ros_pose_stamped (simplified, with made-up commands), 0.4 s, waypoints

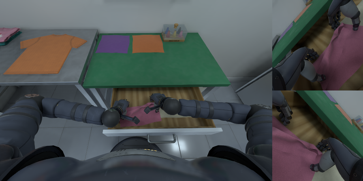R 390 -116 665, -2 -1 -100, 97 23 -2, 66, tips 15 6 125, 21 87 125, 4 87 125, -12 88 122, -27 89 109. L 349 67 665, 1 1 -100, -98 20 -1, 69, tips 15 -3 124, 21 -87 125, 4 -87 125, -13 -88 122, -27 -88 110. Base. Head 0 57. Camera 119 0 1266, 54 0 -84, 0 -100 0
right_pose: {position: {x: 0.3898, y: -0.1164, z: 0.6653}, orientation: {x: -0.619, y: -0.785, z: 0.012, w: 0.004}}
right_gripper: {position: 0.0661}
right_thumb: {thumb_x: 0.0147, thumb_y: 0.0062, thumb_z: 0.1246}
right_index: {index_x: 0.0211, index_y: 0.0873, index_z: 0.1254}
right_middle: {middle_x: 0.0040, middle_y: 0.0874, middle_z: 0.1251}
right_ring: {ring_x: -0.0123, ring_y: 0.0880, ring_z: 0.1220}
right_little: {little_x: -0.0272, little_y: 0.0892, little_z: 0.1088}
left_pose: {position: {x: 0.3492, y: 0.0673, z: 0.6650}, orientation: {x: -0.631, y: 0.776, z: -0.001, w: 0.008}}
left_gripper: {position: 0.0692}
left_thumb: {thumb_x: 0.0149, thumb_y: -0.0030, thumb_z: 0.1244}
left_index: {index_x: 0.0213, index_y: -0.0873, index_z: 0.1253}
left_middle: {middle_x: 0.0038, middle_y: -0.0873, middle_z: 0.1252}
left_ring: {ring_x: -0.0130, ring_y: -0.0879, ring_z: 0.1217}
left_little: {little_x: -0.0274, little_y: -0.0879, little_z: 0.1096}
base: {forward: 0.0000, left: 0.0000, turn_left: 0.000}
head: {pan: -0.002, tilt: 1.002}

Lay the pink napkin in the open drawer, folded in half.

right_pose: {position: {x: 0.3904, y: -0.1167, z: 0.6714}, orientation: {x: -0.619, y: -0.785, z: 0.017, w: 0.007}}
right_gripper: {position: 0.0656}
right_thumb: {thumb_x: 0.0147, thumb_y: 0.0058, thumb_z: 0.1245}
right_index: {index_x: 0.0211, index_y: 0.0868, index_z: 0.1255}
right_middle: {middle_x: 0.0040, middle_y: 0.0879, middle_z: 0.1254}
right_ring: {ring_x: -0.0123, ring_y: 0.0882, ring_z: 0.1220}
right_little: {little_x: -0.0280, little_y: 0.0895, little_z: 0.1086}
left_pose: {position: {x: 0.3500, y: 0.0675, z: 0.6669}, orientation: {x: -0.632, y: 0.775, z: 0.001, w: 0.007}}
left_gripper: {position: 0.0661}
left_thumb: {thumb_x: 0.0169, thumb_y: -0.0061, thumb_z: 0.1243}
left_index: {index_x: 0.0213, index_y: -0.0865, index_z: 0.1253}
left_middle: {middle_x: 0.0038, middle_y: -0.0875, middle_z: 0.1252}
left_ring: {ring_x: -0.0129, ring_y: -0.0871, ring_z: 0.1217}
left_little: {little_x: -0.0280, little_y: -0.0905, little_z: 0.1086}
base: {forward: 0.0003, left: 0.0000, turn_left: 0.000}
